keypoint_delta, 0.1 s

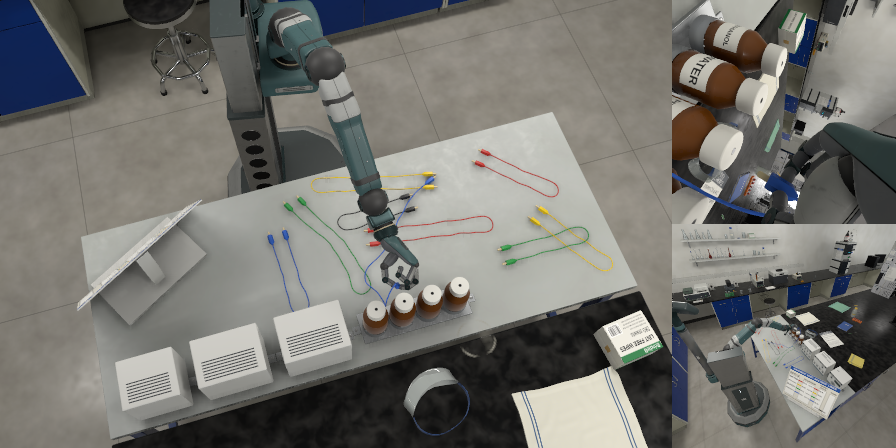R 106 1718 583, -26 43 -86, 95 -4 -30, 2, tips 19 34 106, 19 57 108, 7 45 62. Base. Camera 1943, -3 91 41, 100 3 0

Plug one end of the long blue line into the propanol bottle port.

R458492515504543529493539527t501511495i502489494m500500501 B500500500
